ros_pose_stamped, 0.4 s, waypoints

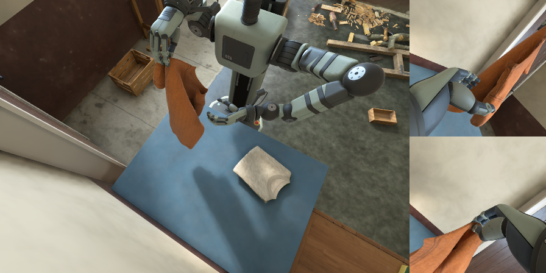R 478 -51 1361, 47 8 -88, 88 0 47, 0, tips 13 42 100, 19 48 106, 4 48 106, -11 41 102. L 418 59 1128, -3 -100 0, -100 3 0, 58, tips 13 -5 105, 18 -75 105, 3 -75 105, -11 -76 102. Base. Camera 737 241 1748, -30 -23 -93, -52 85 -5
right_pose: {position: {x: 0.4778, y: -0.0509, z: 1.3610}, orientation: {x: 0.676, y: 0.694, z: 0.200, w: 0.144}}
right_gripper: {position: 0.0000}
right_thumb: {thumb_x: 0.0131, thumb_y: 0.0419, thumb_z: 0.1005}
right_index: {index_x: 0.0189, index_y: 0.0478, index_z: 0.1057}
right_middle: {middle_x: 0.0044, middle_y: 0.0477, middle_z: 0.1055}
right_ring: {ring_x: -0.0107, ring_y: 0.0407, ring_z: 0.1025}
left_pose: {position: {x: 0.4182, y: 0.0587, z: 1.1282}, orientation: {x: 0.493, y: -0.509, z: 0.490, w: 0.508}}
left_gripper: {position: 0.0577}
left_thumb: {thumb_x: 0.0125, thumb_y: -0.0046, thumb_z: 0.1050}
left_index: {index_x: 0.0175, index_y: -0.0747, index_z: 0.1053}
left_middle: {middle_x: 0.0032, middle_y: -0.0750, middle_z: 0.1051}
left_ring: {ring_x: -0.0105, ring_y: -0.0763, ring_z: 0.1021}
base: {forward: 0.0000, left: 0.0000, turn_left: 0.000}

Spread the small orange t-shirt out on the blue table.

right_pose: {position: {x: 0.4779, y: -0.0507, z: 1.3611}, orientation: {x: 0.677, y: 0.694, z: 0.200, w: 0.144}}
right_thumb: {thumb_x: 0.0173, thumb_y: 0.0666, thumb_z: 0.0834}
right_index: {index_x: 0.0164, index_y: 0.0249, index_z: 0.0935}
right_middle: {middle_x: 0.0043, middle_y: 0.0356, middle_z: 0.0992}
right_ring: {ring_x: -0.0106, ring_y: 0.0415, ring_z: 0.1024}
left_pose: {position: {x: 0.4152, y: 0.0530, z: 1.1289}, orientation: {x: 0.499, y: -0.503, z: 0.496, w: 0.502}}
left_gripper: {position: 0.0602}
left_thumb: {thumb_x: 0.0126, thumb_y: -0.0029, thumb_z: 0.1050}
left_index: {index_x: 0.0175, index_y: -0.0756, index_z: 0.1051}
left_middle: {middle_x: 0.0032, middle_y: -0.0759, middle_z: 0.1051}
left_ring: {ring_x: -0.0106, ring_y: -0.0764, ring_z: 0.1021}
